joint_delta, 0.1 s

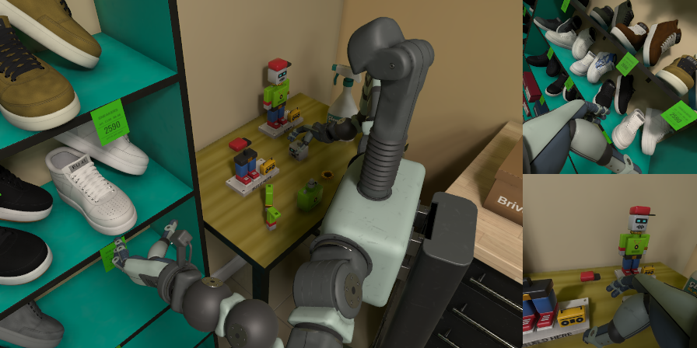R joints 161 47 -63 137 -52 29 -19, 368 -423 127, 58 41 -70, 57 -82 -1, 64, tips 13 1 105, 20 78 105, 5 77 105, -8 34 55. L joints 147 104 99 139 72 -13 41, 375 303 437, 55 -82 -12, -77 -56 30, 81, tips 13 10 103, 18 -89 104, 3 -89 105, -11 -90 102. Torso joints 819. Base. Camera 8 647 986, 31 -68 -66, -91 -42 1

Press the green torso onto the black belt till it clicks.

R452490433467375363442501t500500500i500500500m500500500r499500500 L500497501498501499501500 T499 B500500500
